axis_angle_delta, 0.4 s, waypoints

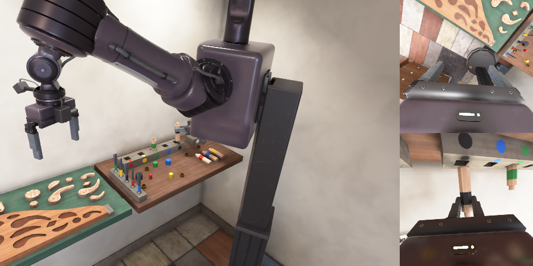R 425 -486 134, 94 -5 -34, 5 100 1, 25. L 427 306 400, 0 0 -100, 0 -100 0, 110. Base. Camera -122 764 765, 28 -86 -43, -93 -36 9

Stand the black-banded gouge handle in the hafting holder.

right position: 0.6 -0.4 -0.5; rotation: -0.19 -0.97 0.16 4.6; gripper: 1.3
left position: 0.0 0.0 0.0; rotation: -0.49 -0.87 0.09 0.1
base: 0.0 0.0 0.0
